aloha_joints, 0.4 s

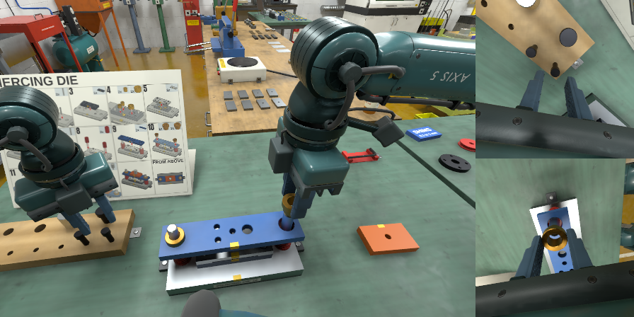R joints 105 43 -83 128 -71 96 -3, 317 -129 159, 1 -1 -100, -100 -1 -1, 34. L joints 93 56 -86 124 -85 95 -82, 370 206 92, 1 1 -100, 49 -87 0, 31. Torso joints 339. Base. Head -8 40. Camera 114 -12 426, 76 -11 -64, -14 -99 0
[1.627, 0.977, -1.505, 2.162, -1.489, 1.650, -1.439, 0.28, 1.835, 0.743, -1.455, 2.241, -1.244, 1.682, -0.050, 0.31, 0.339, 0.000, 0.000, 0.000, -0.140, 0.698]

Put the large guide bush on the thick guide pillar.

[1.627, 0.977, -1.506, 2.163, -1.490, 1.650, -1.439, 0.28, 1.828, 0.742, -1.459, 2.239, -1.253, 1.678, -0.053, 0.00, 0.339, 0.000, 0.000, 0.000, -0.138, 0.699]
